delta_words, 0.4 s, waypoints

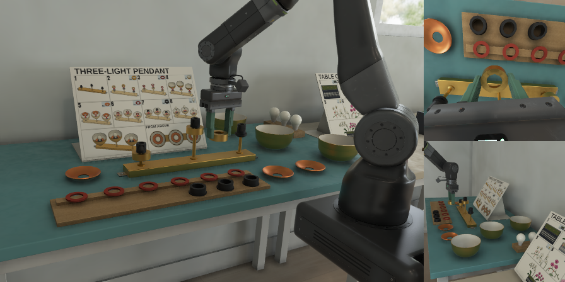R 36 286 1031, 0 100 -1, -79 -1 -62, 51. Base. Camera 416, 2 29 96, 100 -6 0

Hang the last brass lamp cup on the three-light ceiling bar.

R right 54 up 30 away 145 tipaway 0 close 4 B500500500
